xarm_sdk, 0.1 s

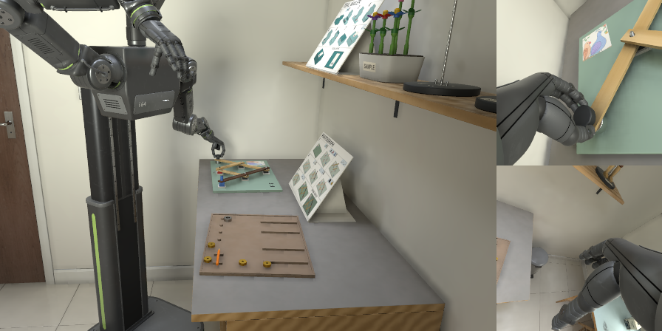R 452 -305 582, 0 0 -100, 100 0 0, 81, tips 13 -10 103, 18 89 104, 3 90 105, -11 90 102, -24 88 86. L -83 698 57, 0 1 -100, -48 -88 0, 25, tips 13 -19 104, 21 -57 106, 5 -57 105, -8 -35 48, -18 -35 43. Base. Camera 1067 -1019 657, -46 83 -30, 87 50 3
right.set_servo_cartesian([451.9, -305.3, 582.1, -179.9, 0.0, 90.0])
right.set_gripper_position(850)
right.move_thumb(12.6, -10.4, 103.3)
right.move_index(17.7, 89.0, 104.3)
right.move_middle(3.3, 89.6, 105.3)
right.move_ring(-10.5, 89.9, 102.2)
right.move_little(-23.7, 87.8, 85.8)
left.set_servo_cartesian([-82.5, 698.4, 57.4, -179.7, 0.3, -28.6])
left.set_gripper_position(261)
left.move_thumb(13.0, -19.4, 104.0)
left.move_index(20.7, -56.8, 105.5)
left.move_middle(5.3, -56.7, 105.1)
left.move_ring(-8.3, -34.5, 47.9)
left.move_little(-18.3, -34.7, 43.3)
base.move(0.0, 0.0, 0.0)

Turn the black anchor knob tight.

right.set_servo_cartesian([452.1, -305.2, 581.9, -179.8, 0.0, 90.0])
left.set_servo_cartesian([-85.0, 697.7, 57.1, -180.2, -0.3, -51.1])
left.set_gripper_position(104)
left.move_thumb(14.1, -32.5, 101.0)
left.move_index(19.2, -47.9, 103.3)
left.move_middle(5.2, -49.4, 102.7)
left.move_ring(-8.4, -34.8, 47.4)
left.move_little(-17.8, -34.1, 43.8)
base.move(0.0, -0.1, 0.0)
